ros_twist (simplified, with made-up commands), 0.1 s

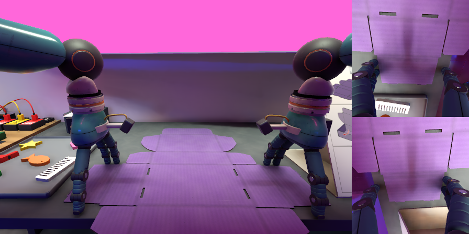R 503 -238 16, 1 0 -100, 100 -1 1, 126, tips 0 -75 145, 12 74 146, -12 74 146. L 513 163 16, -1 0 -100, -100 3 1, 126, tips 0 75 146, 12 -75 146, -12 -74 147. Base. Head 0 17. Camera 201 0 246, 96 0 -30, 0 -100 0

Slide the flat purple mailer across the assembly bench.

right_twist: {linear: {x: -0.009, y: -0.001, z: 0.015}, angular: {x: 0.00, y: 0.00, z: 0.00}}
right_gripper: {position: 0.126}
right_thumb: {thumb_x: 0.000, thumb_y: 0.000, thumb_z: 0.000}
right_index: {index_x: 0.000, index_y: 0.000, index_z: 0.000}
right_middle: {middle_x: 0.000, middle_y: 0.000, middle_z: 0.000}
left_twist: {linear: {x: -0.017, y: 0.002, z: 0.014}, angular: {x: 0.00, y: -0.02, z: 0.03}}
left_gripper: {position: 0.126}
left_thumb: {thumb_x: 0.000, thumb_y: 0.000, thumb_z: 0.000}
left_index: {index_x: 0.000, index_y: 0.000, index_z: 0.000}
left_middle: {middle_x: 0.000, middle_y: 0.000, middle_z: 0.000}
cmd_vel: {linear: {x: 0.000, y: 0.000}, angular: {z: 0.00}}
head: {pan: 0.00, tilt: 0.00}
